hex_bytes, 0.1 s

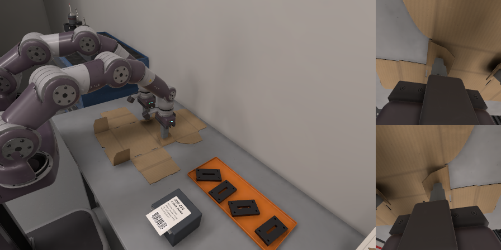R -49 646 790, -1 100 0, 59 0 -81, 0. L -152 646 929, 1 100 0, 60 -1 -80, 0. Base. Camera 683, 6 59 81, 100 -9 0

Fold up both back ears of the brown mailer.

8017EC840800800800FF77FB810840800800800FFF800800800
